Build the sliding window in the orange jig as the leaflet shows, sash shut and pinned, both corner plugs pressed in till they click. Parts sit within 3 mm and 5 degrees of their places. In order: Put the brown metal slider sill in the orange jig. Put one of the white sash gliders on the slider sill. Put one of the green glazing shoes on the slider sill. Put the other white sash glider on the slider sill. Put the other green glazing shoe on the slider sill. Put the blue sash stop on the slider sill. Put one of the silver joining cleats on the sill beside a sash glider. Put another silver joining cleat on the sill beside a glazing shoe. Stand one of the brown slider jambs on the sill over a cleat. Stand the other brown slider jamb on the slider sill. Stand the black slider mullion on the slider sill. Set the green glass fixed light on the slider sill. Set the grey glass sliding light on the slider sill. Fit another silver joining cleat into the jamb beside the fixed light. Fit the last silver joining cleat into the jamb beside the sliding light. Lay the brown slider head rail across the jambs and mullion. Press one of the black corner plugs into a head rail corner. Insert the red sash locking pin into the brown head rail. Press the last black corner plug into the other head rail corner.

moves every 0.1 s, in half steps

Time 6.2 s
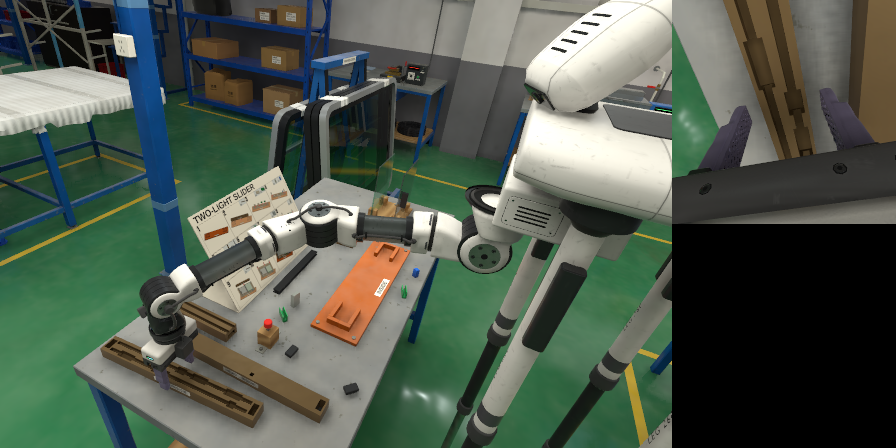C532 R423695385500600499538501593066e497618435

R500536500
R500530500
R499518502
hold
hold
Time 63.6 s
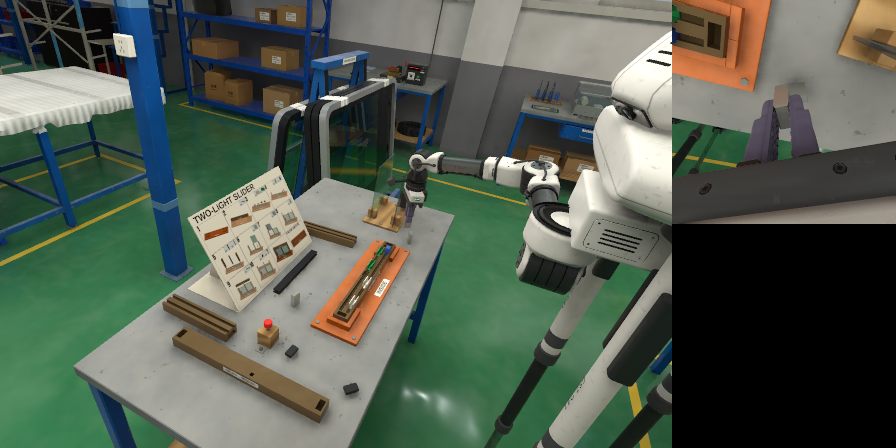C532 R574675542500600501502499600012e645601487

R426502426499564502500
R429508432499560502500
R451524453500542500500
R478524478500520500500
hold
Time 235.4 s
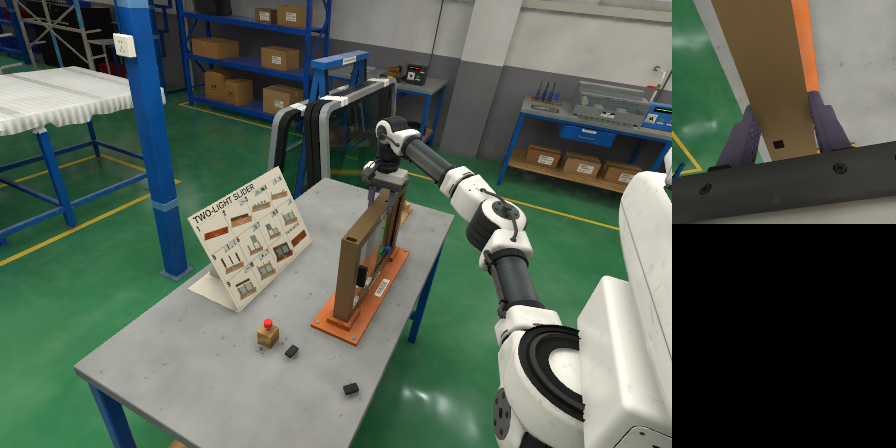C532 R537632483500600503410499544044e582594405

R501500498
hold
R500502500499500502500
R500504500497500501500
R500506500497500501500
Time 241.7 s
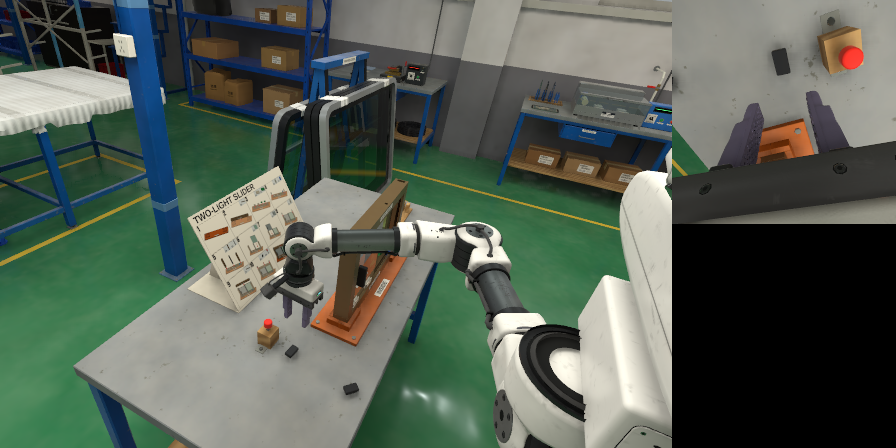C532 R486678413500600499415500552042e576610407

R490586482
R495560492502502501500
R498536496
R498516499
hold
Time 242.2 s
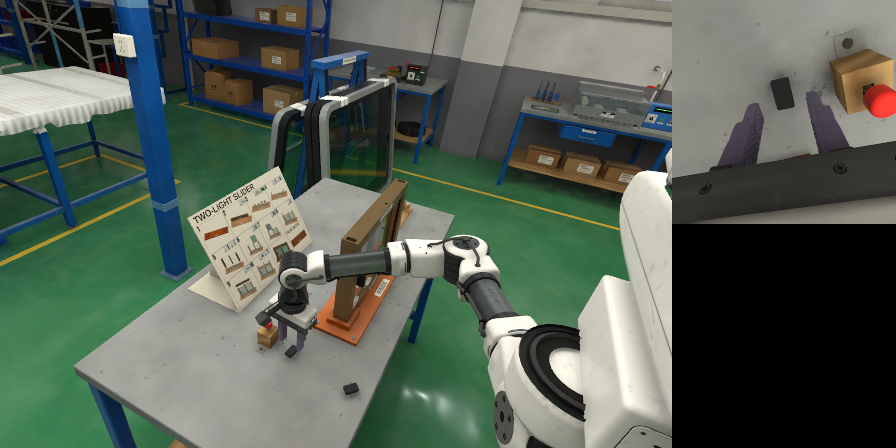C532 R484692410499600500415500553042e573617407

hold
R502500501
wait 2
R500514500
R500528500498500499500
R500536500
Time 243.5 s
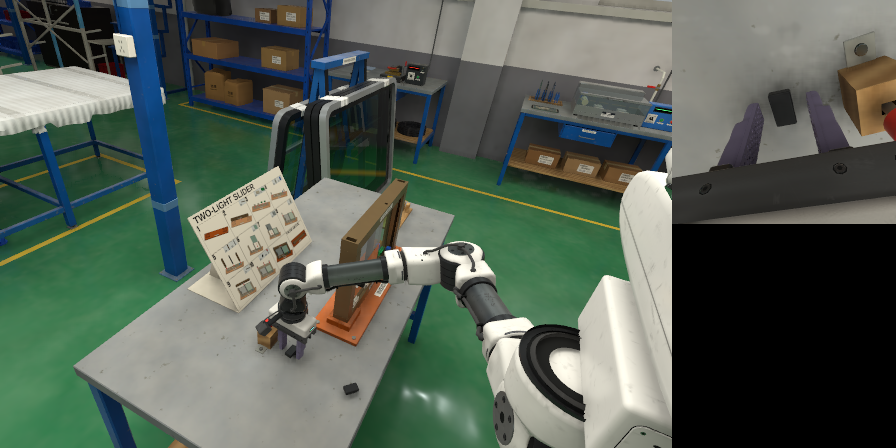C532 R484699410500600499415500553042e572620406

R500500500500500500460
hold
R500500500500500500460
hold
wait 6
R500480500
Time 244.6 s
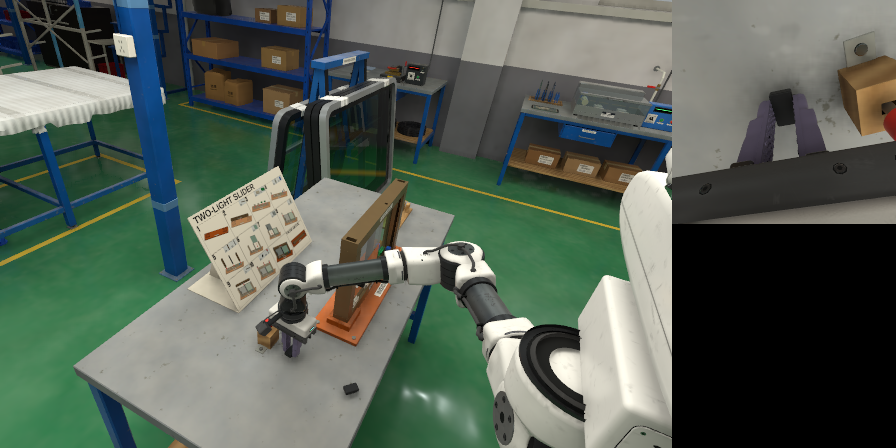C532 R484699410500600499415500553019e572620406

R502456501500504500500
R506426506500514500500
R509406508500526500500
R513390513500536500500
R515384514500544500500e524450498
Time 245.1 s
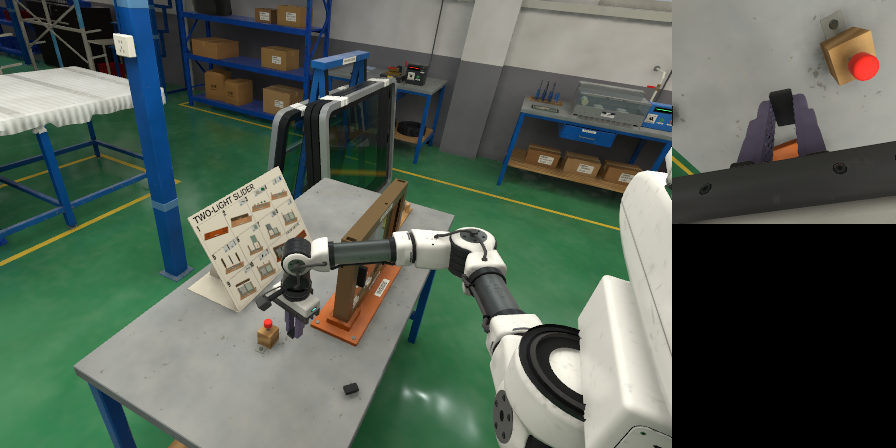C532 R485683411499600500422500563019e576610407

R516382516500548500500e521448496
R516384516500548500500
R516384516500548500500
R519384516500550500500
R519384516498550499500
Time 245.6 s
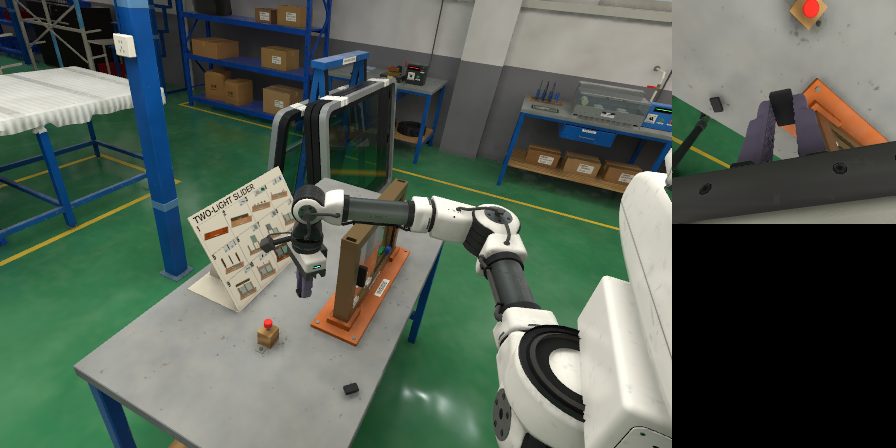C532 R490650415499600500459500591019e581595405

R518384517498550499500
R523386523500552500500
R533392531500554500500
R551408544500558500500
R566430558500558500500
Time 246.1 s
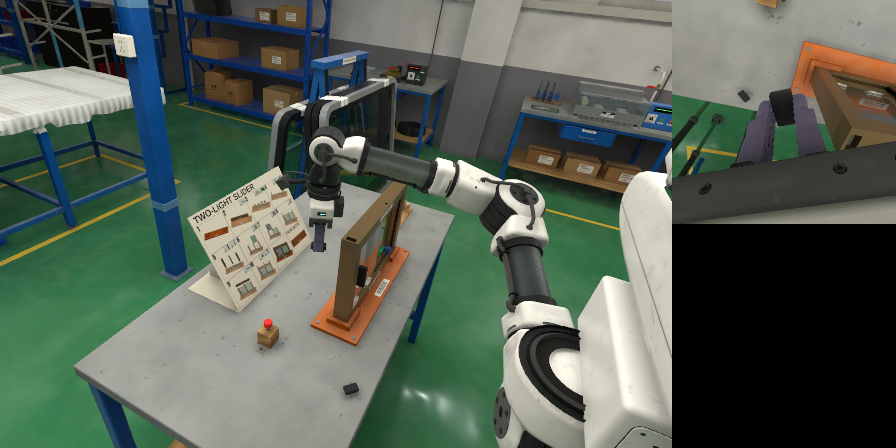C532 R498622422499600500505500600019e585580400

R578464569500556500500
R581494571500550500500
R566524558501536498500
R543538537501522498500
R519536518501510498500
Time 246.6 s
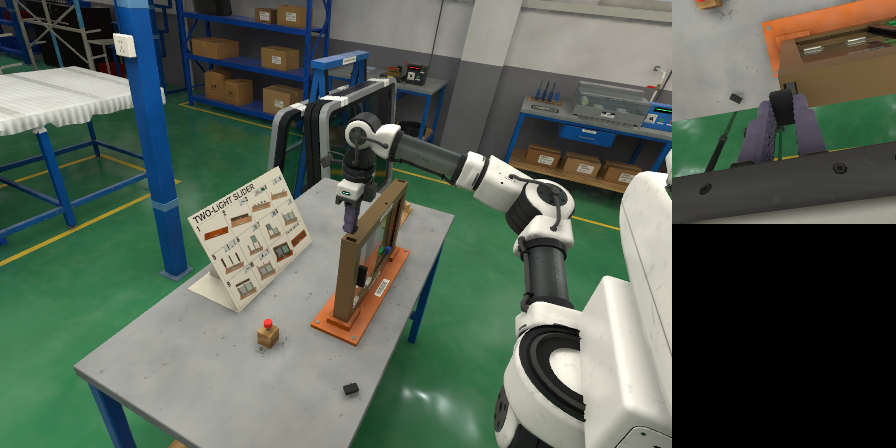C532 R515622437499600500542500591019e595579398

R506522506500504500500
R500510500
hold
hold
hold
R500506500
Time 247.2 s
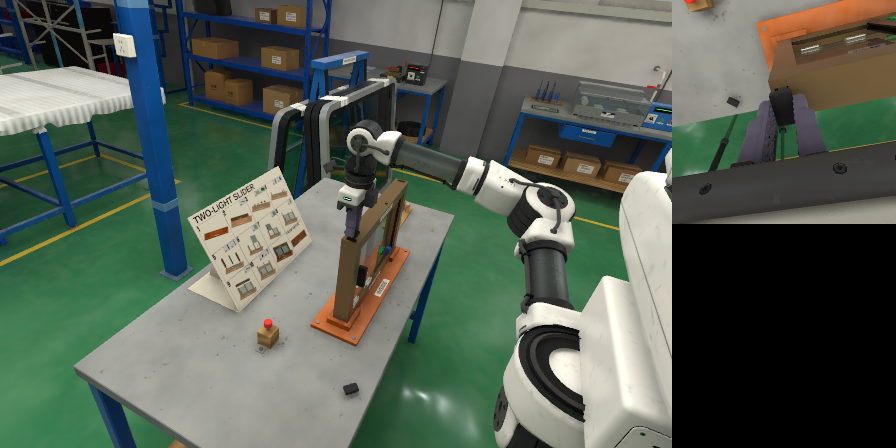C532 R515625438499600500544500590019e596581398

R500512500
R500512500
R500510500
R500510500
R502514501
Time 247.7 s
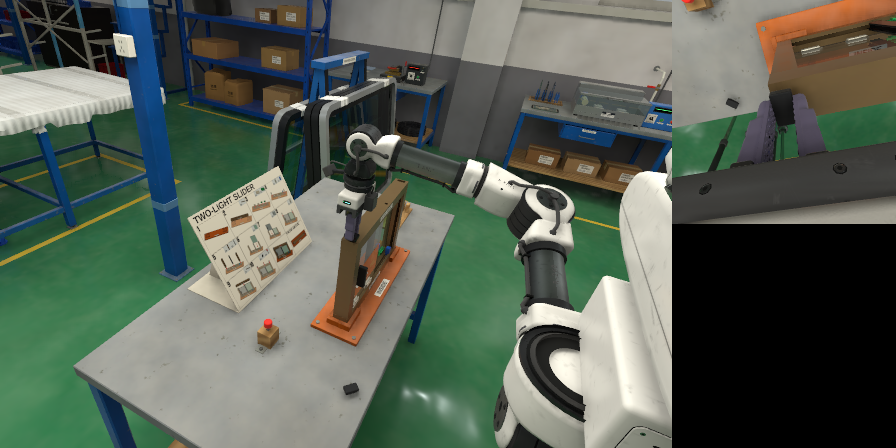C532 R515627438499600500544500590019e596582398

R500516500
R500520500
R500522500
R500524500
R500518500
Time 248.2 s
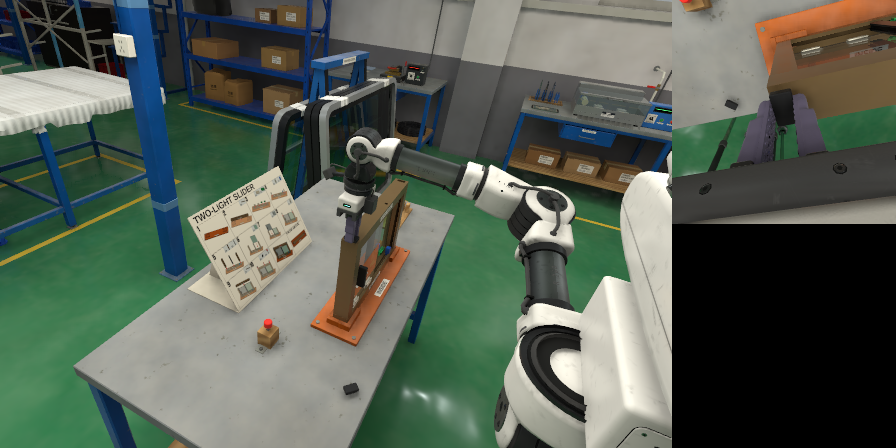C532 R516629438499600500544500590019e596583398

hold
R500508500
R500500500
hold
R500498500
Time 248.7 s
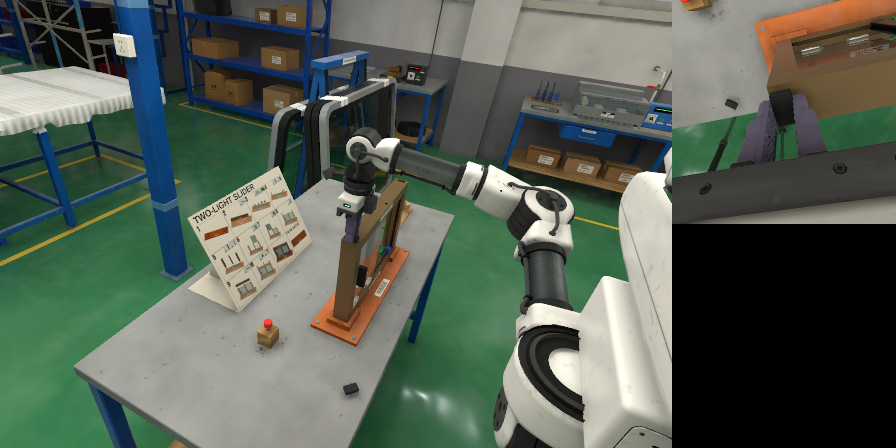C532 R516629438499600500544500590019e596583398

hold
hold
R500498500500500500512
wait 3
R500500500
hold
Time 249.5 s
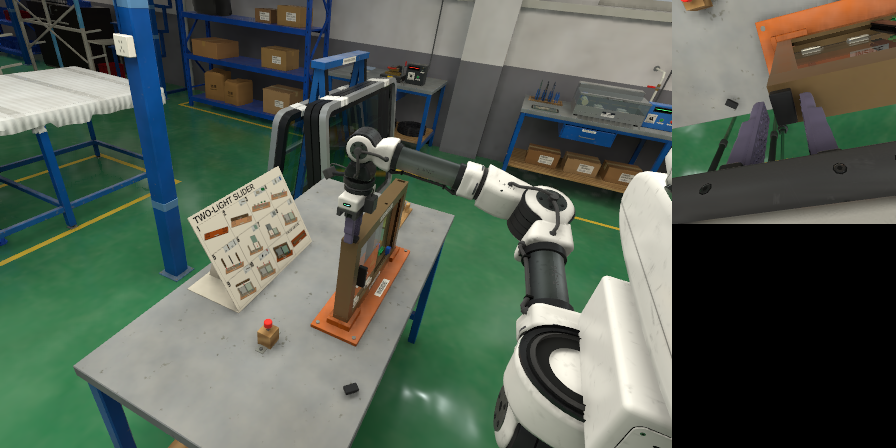C532 R516628438499600500544500590031e596582398

R498492499
R497474498
R477462491500504500513
R445462479500508500500
R413474467500512500500
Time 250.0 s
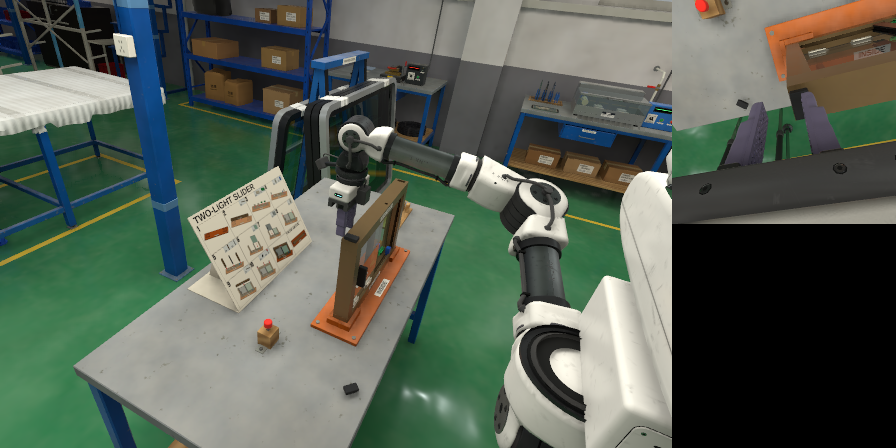C532 R508621435499600500547501588041e592579398

R397490462500514500500
R395512461500516500500
R401536462500516500500
R414560465500516500500
R429582472500518500500
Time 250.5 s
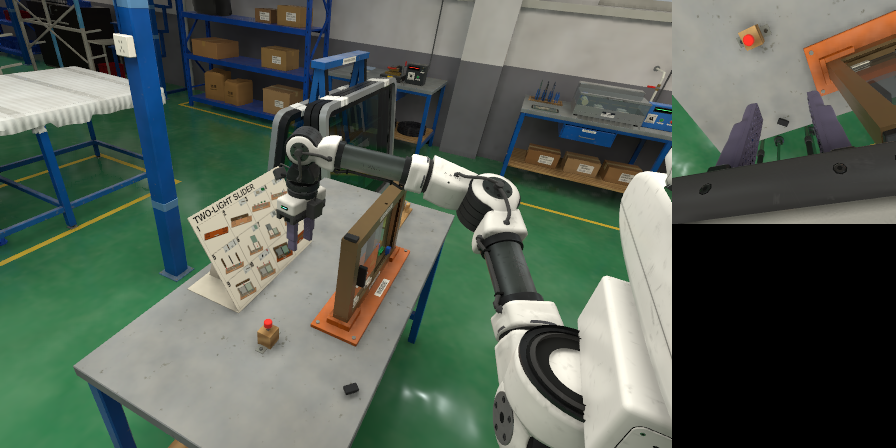C532 R484629426500600499559501581044e572580401

R442596477500518500500
R453604481502516501500
R460606485502514501500
R464608486502514501500
R466608487499514502500
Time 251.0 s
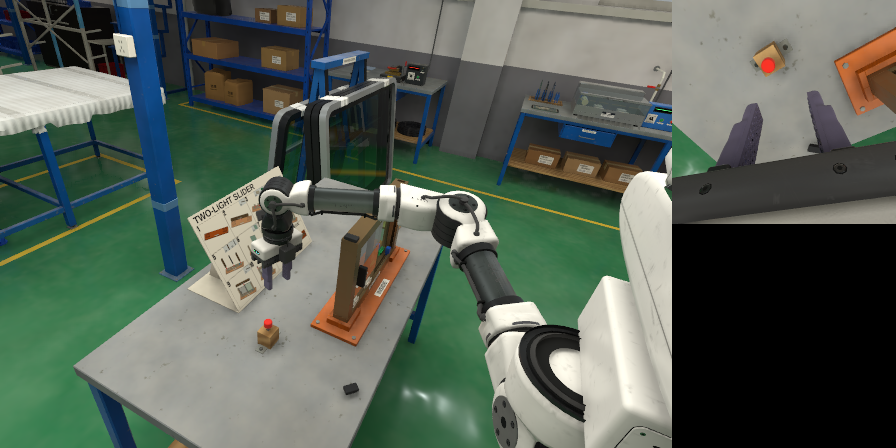C532 R473656421500600500570500572044e562591404

R469608486499512502500
R476598490500510500500
R485582494
R492556498
R498534499
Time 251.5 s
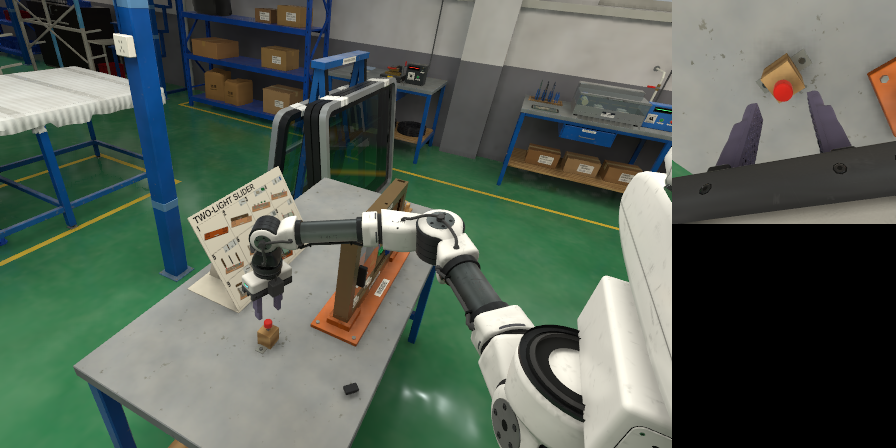C532 R468676420500600499574501567044e556602405

R498516499
hold
hold
R502498501500502500500
hold
R500500500
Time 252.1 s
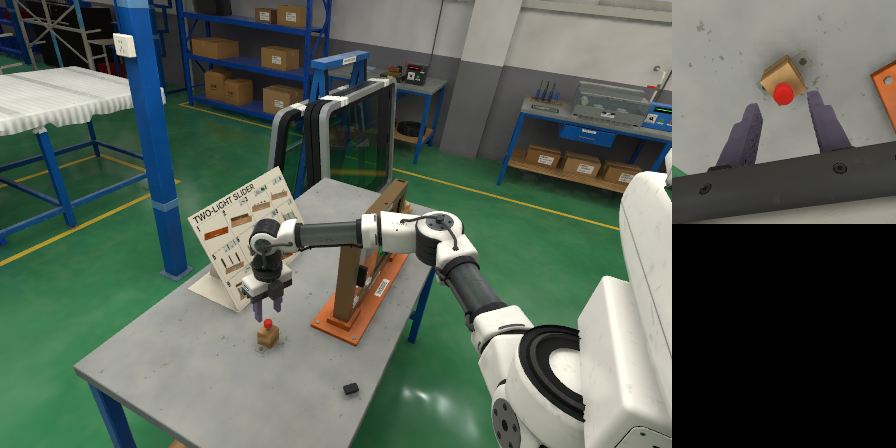C532 R468678420500600499574501567044e556603405

R500510500
R500526500
R500538500
R498542499
R500532500
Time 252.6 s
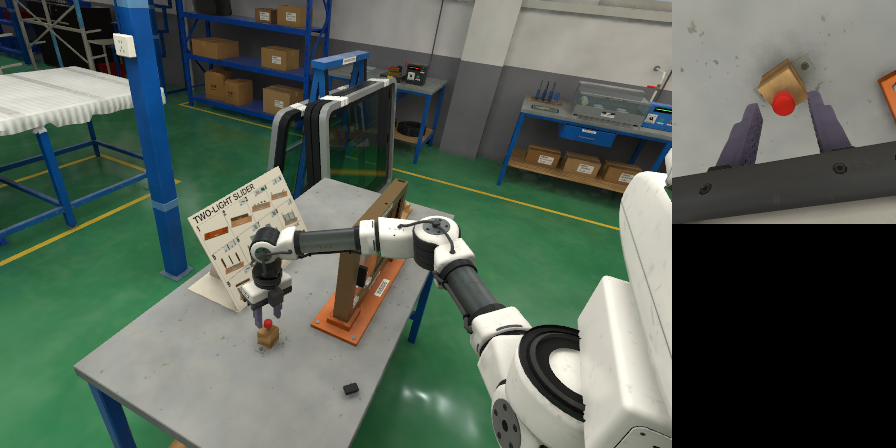C532 R468684419500600499574501567044e555607405

R500516500
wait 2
R500500500500500500460
R500500500500500500460
R500500500500500500460
hold
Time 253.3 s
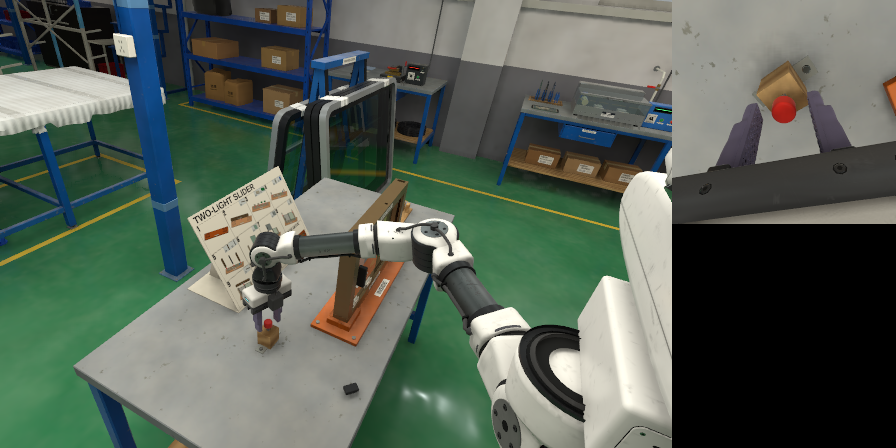C532 R468687419500600499574501567041e555608405

R500500500500500500460
R500500500500500500473
hold
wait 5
R500484500
R500464500
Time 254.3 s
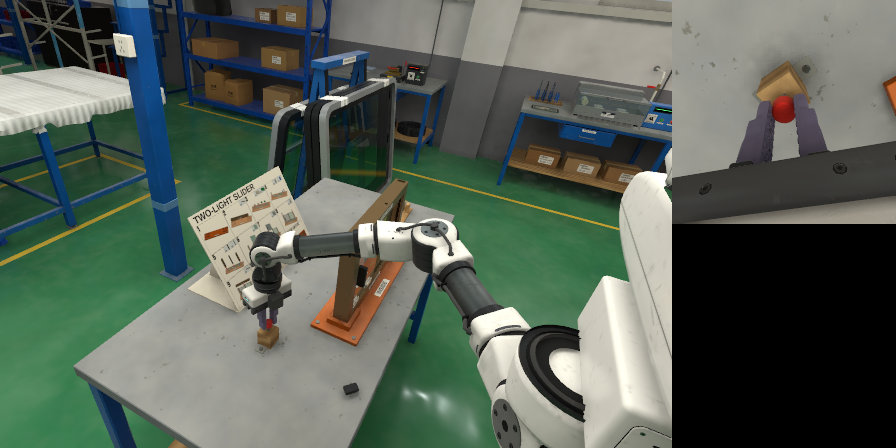C532 R468686419500600499574501567020e555607405

R500444500
R502432501500502500500
R506420501500508500500
R513408505500518500500
R523400509500534500500
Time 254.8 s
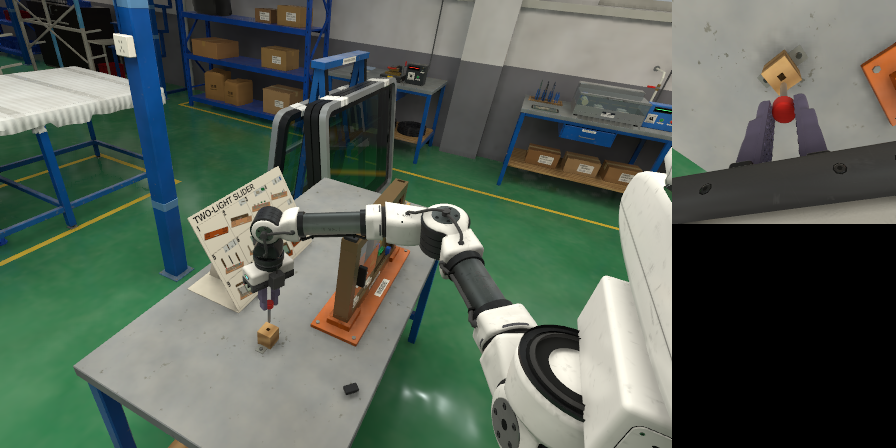C532 R469668420499600500578501562020e558597405

R531398511500548500500
R535398511500554500500
R535398511498554499500
R537398513498554499500
R536398514500554500500e528460489
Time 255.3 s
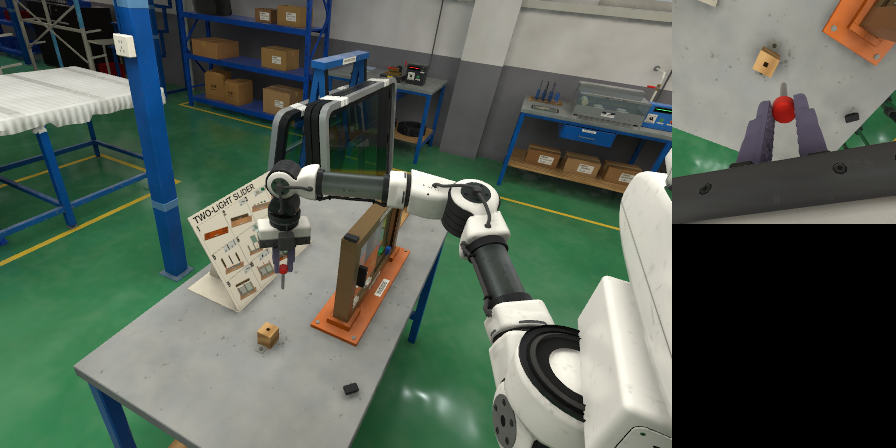C532 R478641423499600500598501522020e566582402

R537396513500554500500e526472492
R537398513500554500500e523466488
R535398511499554497500
R535404511499552497500e512462484
R529418510500544500500e510480492
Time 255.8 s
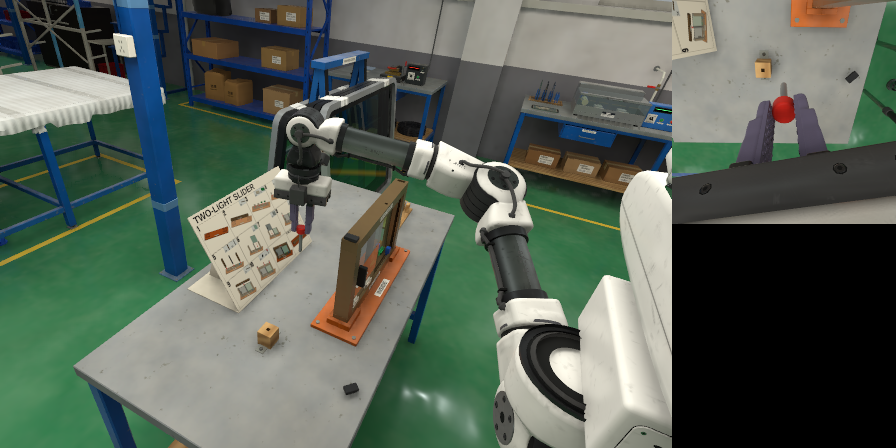C532 R487615426500600500597500474020e572573398

R523438509500534500500e507486492
R515460506500522500500
R508476502500514500500
R503488502
hold
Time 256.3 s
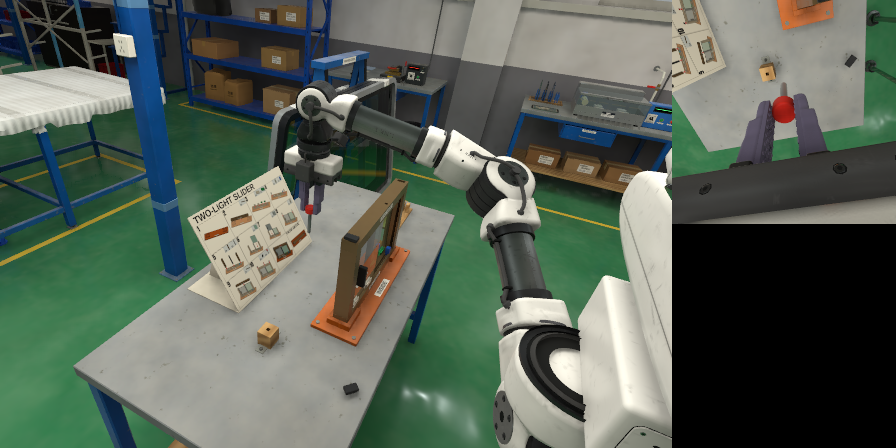C532 R490605427499600500590501457020e573570397

hold
hold
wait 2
B499497500
B498493500
B497487500
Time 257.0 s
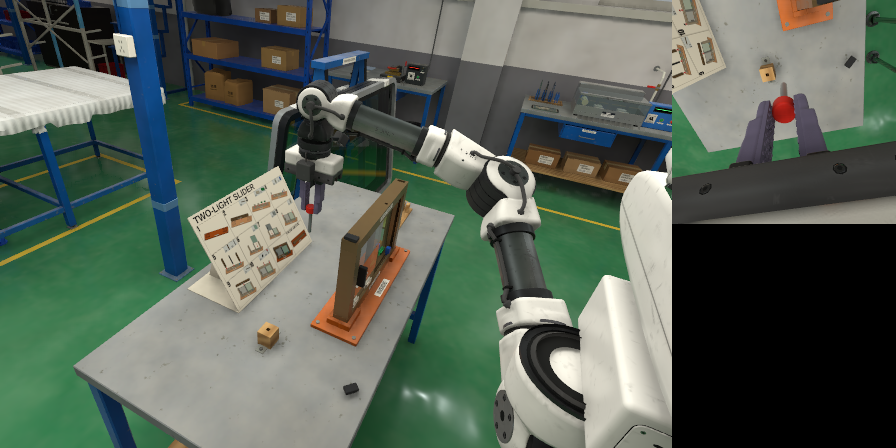C532 R491605428500600500590500457020e574570398

B496482500
B495477500
B493472500
B492468500
B491464500
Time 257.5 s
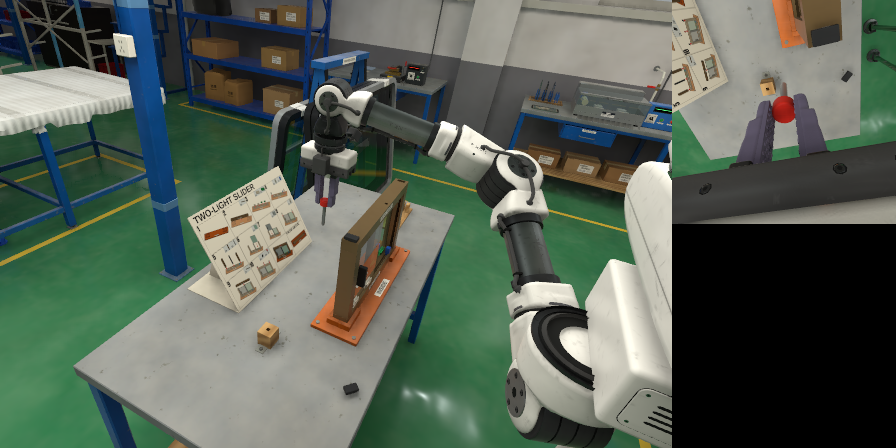C532 R498605436500600500590500457020e582570407

B491461500
B490459500
B489457500
B489456500
B489454501
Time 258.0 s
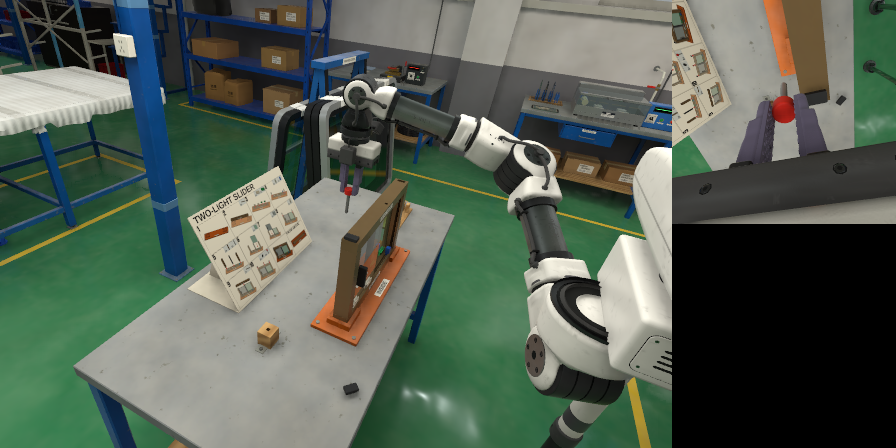C532 R514605454499600500590500457020e596570424

B489454501
B489455500
B489457500
B490458500
B491461500
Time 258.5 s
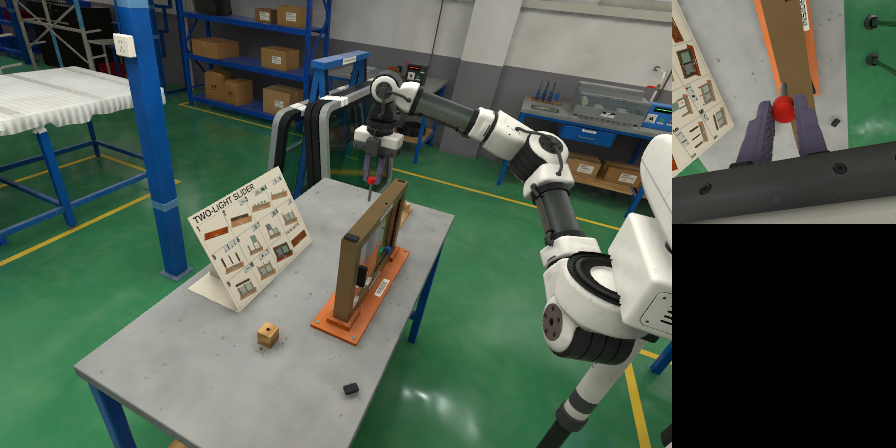C532 R529605471499600500590500457020e611570441

B491464500
B492468500
R499500497 B493471500
B494476500
B495481500
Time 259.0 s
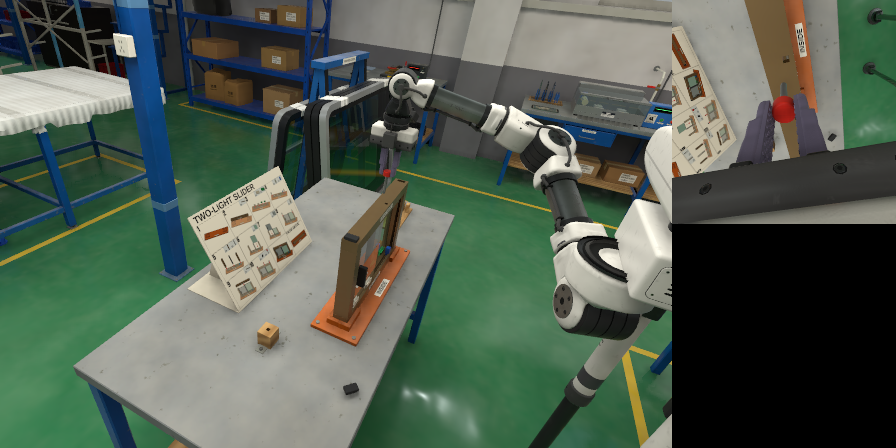C532 R540605484499600500590500457020e622570454

B497486500
B498491500
hold
hold
hold
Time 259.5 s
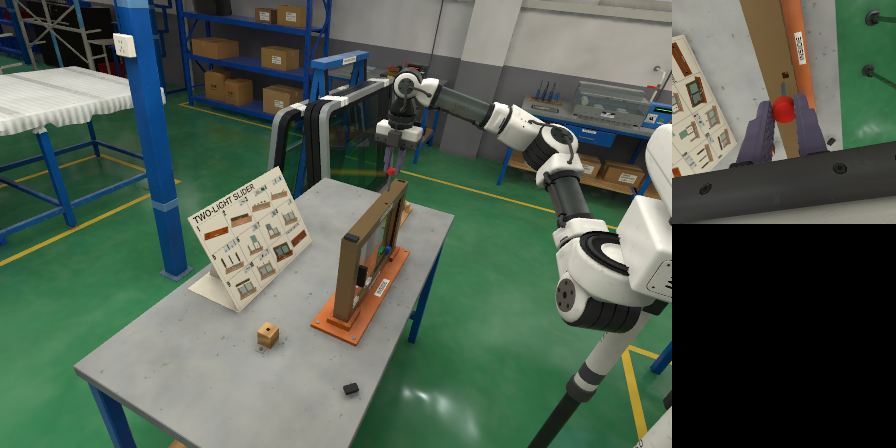C532 R543605487499600500590500457020e625570457

hold
hold
hold
hold
R500502500
R501512498
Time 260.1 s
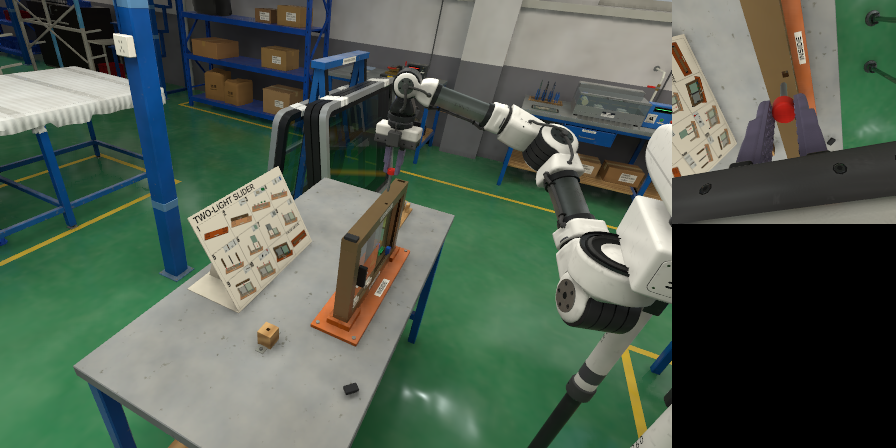C532 R542605487499600500590500457020e625570457

R501524498
R501532498
R500534500
R500526500
R500516500
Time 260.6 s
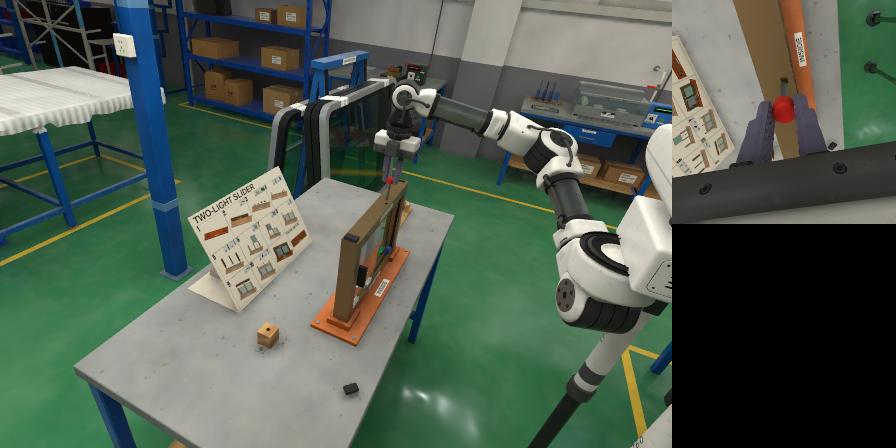C532 R543612487500600500590500457020e627572458

hold
hold
hold
R503508499
R503516499
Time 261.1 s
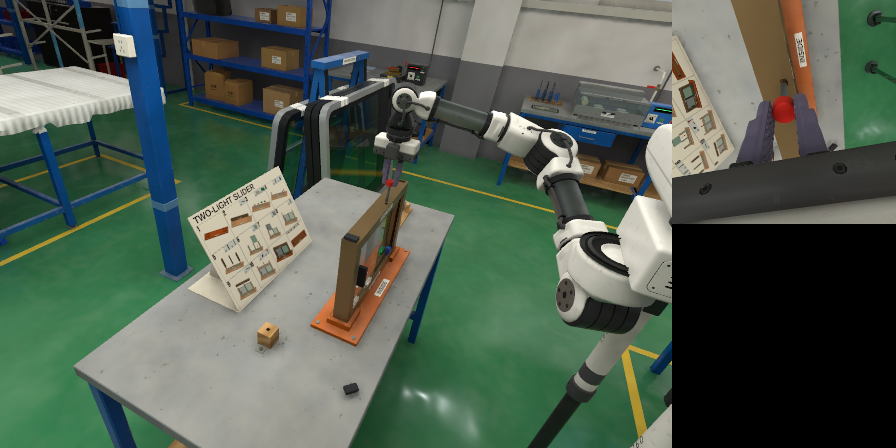C532 R543614487499600500590500457020e627573458

R502526501
R500532500
R500544500
R500552500
R500550500
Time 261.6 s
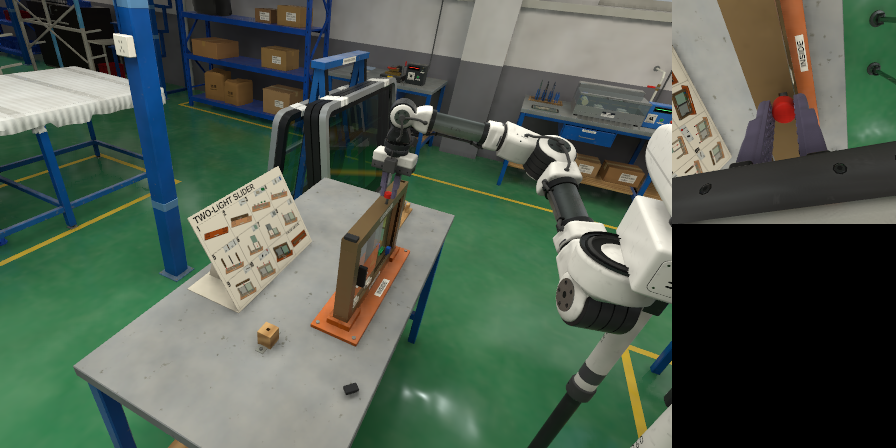C532 R543625487499600500590500457020e629577460

R498542499
R500524500
hold
hold
R500502500500500500513
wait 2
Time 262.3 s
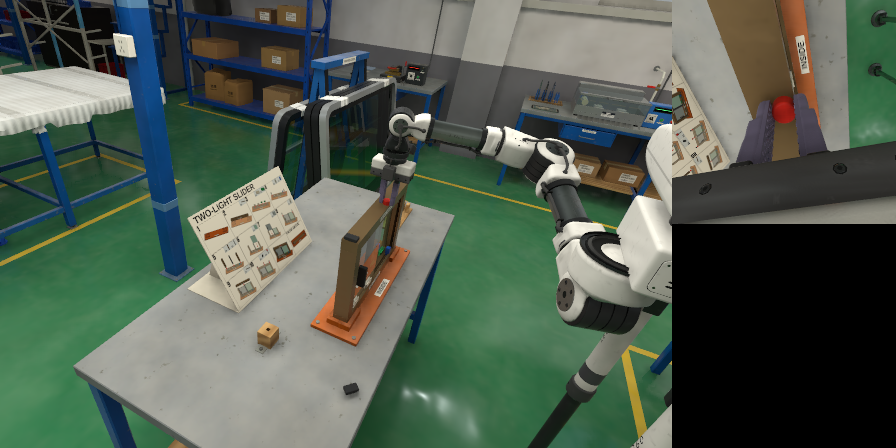C532 R543629487499600500590501457020e629579461

hold
hold
hold
R500488500
R500472500
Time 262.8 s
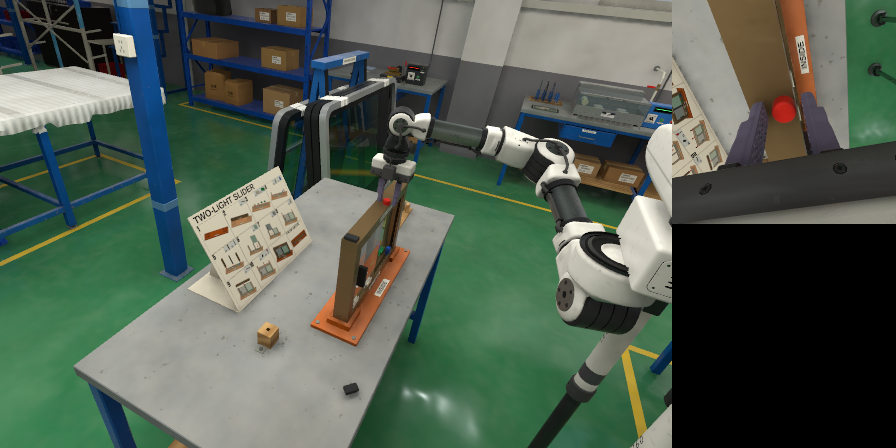C532 R543628487499600500590500457033e629579461

R495460481500492500509
R488456449500476500500
R482464417500460500500
R479478399500450500500
R476492391498446499500
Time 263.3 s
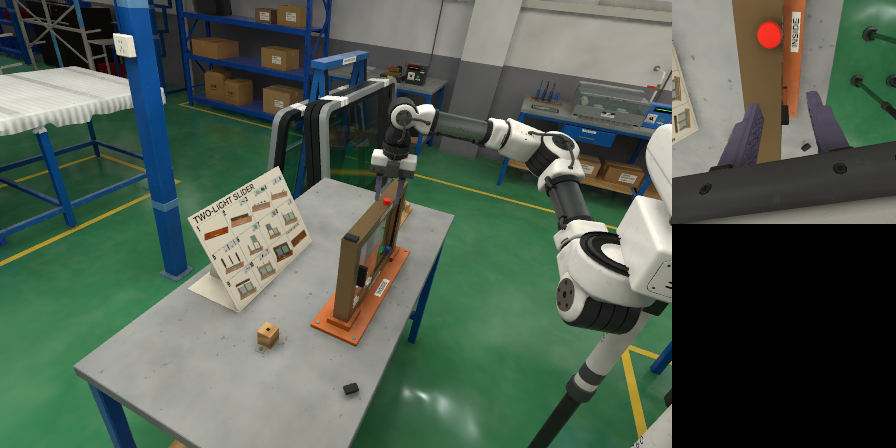C532 R540620472499600500598501480042e629574459

R476498388498444499500
R476500388500444500500e475506504
R476500388500446500500
R475504390498444499500
R475508390498442499500
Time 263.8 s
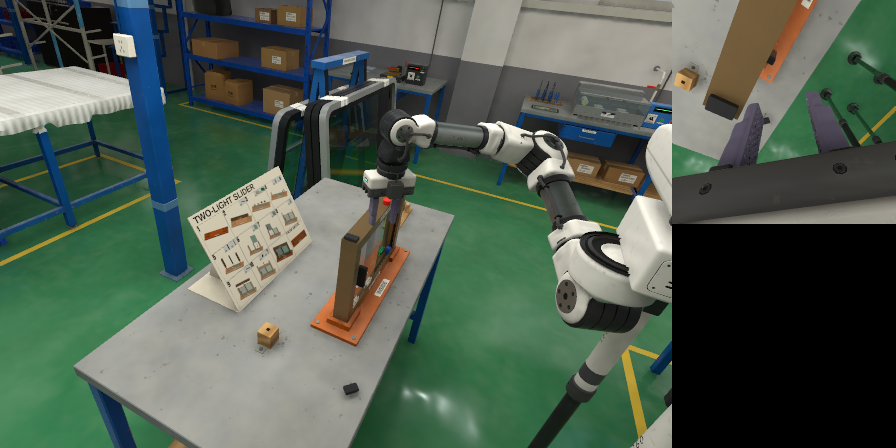C532 R533620441500600500594500534042e622575459

R476518391497440501500
R477532393499440502500
R479550402500438500500
R480568412500438500500
R483582423500440500500
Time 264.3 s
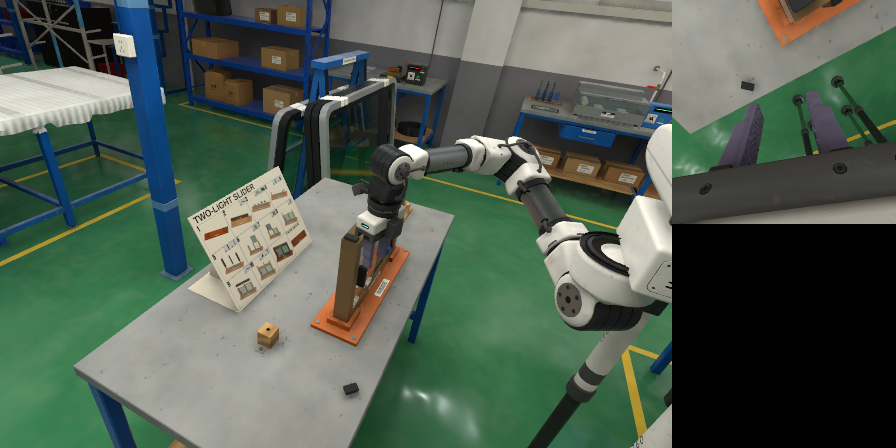C532 R528632416500600500563500578042e608580460

R486590434498442499500
R489594440498444499500
R489598444499444502500e452560502
R489600444499446502500e450562498
R489600444499446502500e449558493
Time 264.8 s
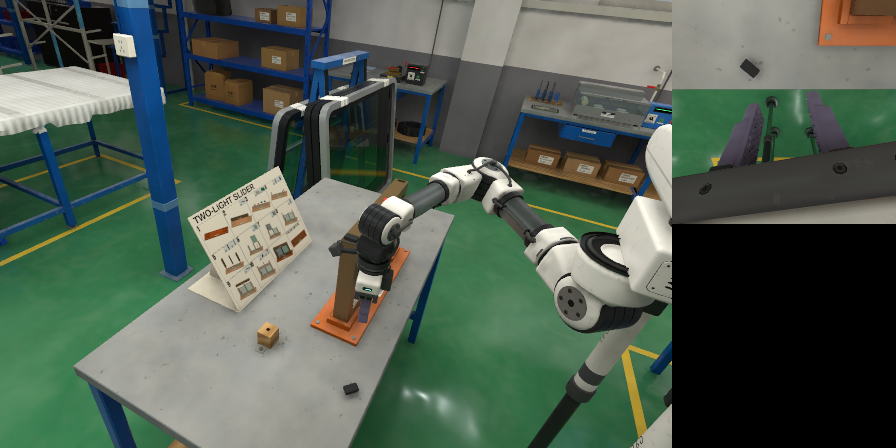C532 R525654402500600500523500597042e595594460

R489598444500446500500e448556490
R489600447500446500500
R490600450500448500500
R491600453499452502500
R495590462499462502500
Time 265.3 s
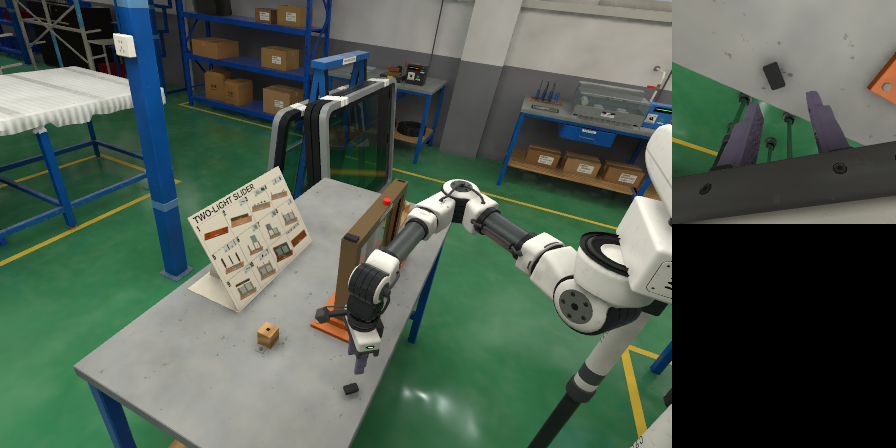C532 R523682388500600499473501596042e581608456

R497576477499478502500
R499554490500490500500
R499532497
R498514499
hold
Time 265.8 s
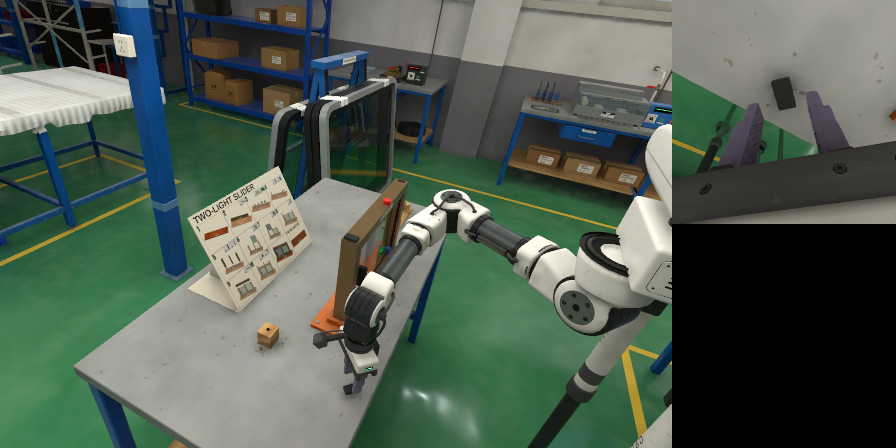C532 R522692386500600500466501594042e578614454

R500502500
hold
hold
R500512500500498500500
R500526500
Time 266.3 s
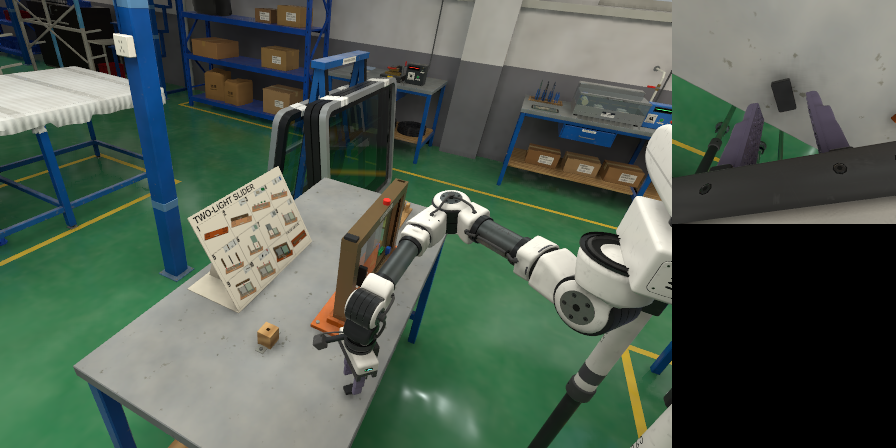C532 R522694386500600499465501594042e578614454

R500536500
R499532502
R500520500
R500508500
hold
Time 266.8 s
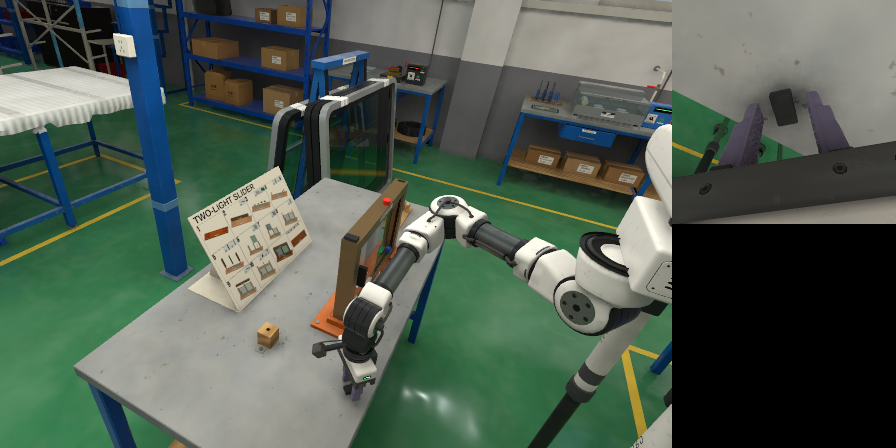C532 R522700386500600500465501594042e577618454

R500500500499500502460
R500500500499500502460
R500500500500500500460
hold
R500500500502500501465
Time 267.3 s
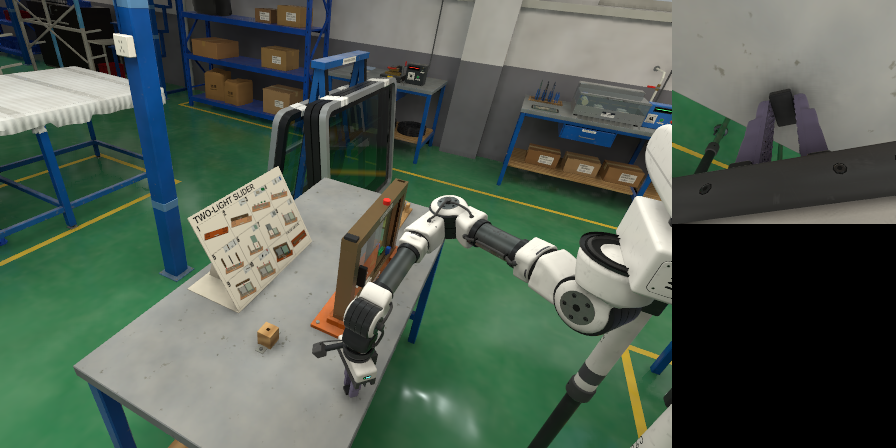C532 R522700386500600499465501594019e577618454

hold
R500498500500500500500
hold
R500500500
hold
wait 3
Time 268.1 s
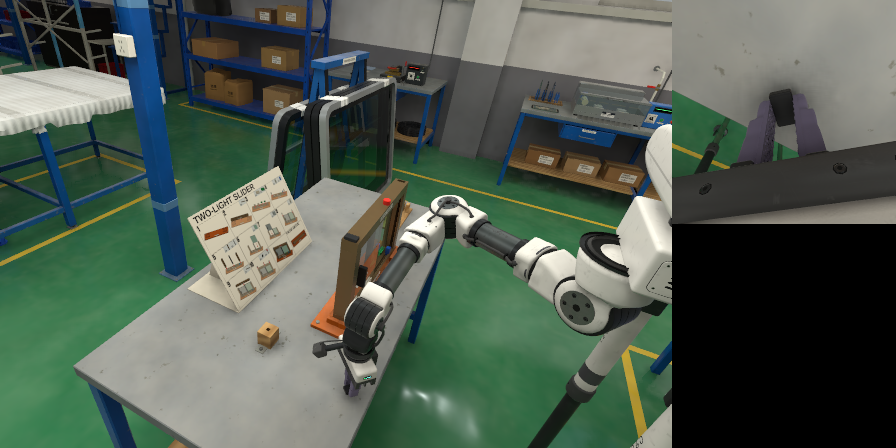C532 R522700386500600500466500594019e577618454

R501480503
R501458505
R503432518500504500500
R507416535500508500500
R512404551500512500500e554452527
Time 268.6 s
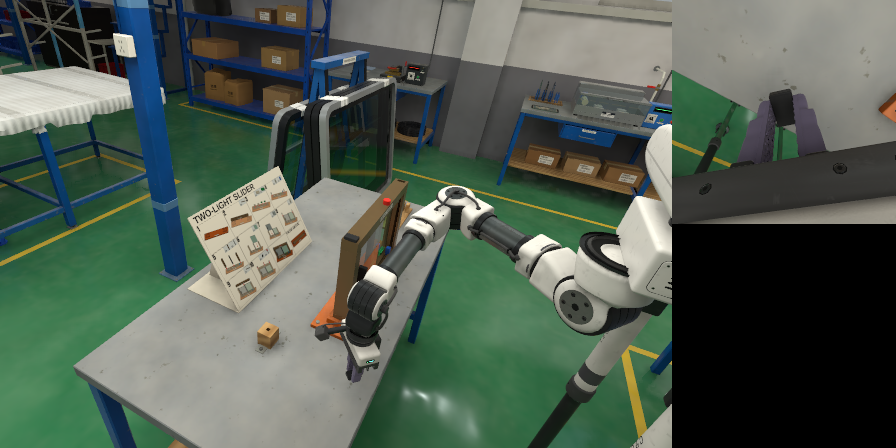C532 R523687389499600500468500595019e581610457

R516400559500514500500
R516402563498514499500
R517402566501514498500
R517404566501516498500
R517404566500516500500
